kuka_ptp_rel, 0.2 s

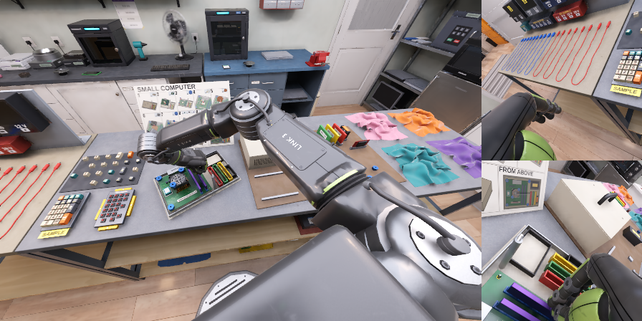R joints 93 2 -114 70 -97 101 -29, 520 -72 70, 0 0 -100, 10 -99 0, 0, tips 14 41 124, 24 48 125, 5 50 125, -10 41 61, -22 40 55. L joints -11 66 40 129 55 -104 48, 349 470 219, 0 0 -100, -82 -57 1, 96, tips 15 12 123, 21 -106 124, 4 -106 125, -13 -107 122, -28 -104 102. Torso joints 463. Base. Head -28 48. Camera 92 -34 570, 59 -32 -74, -47 -88 0

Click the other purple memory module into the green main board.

R: PTP_REL {A1 -0.64, A2 -0.11, A3 -0.33, A4 -0.53, A5 -0.40, A6 -0.53, A7 -0.10}
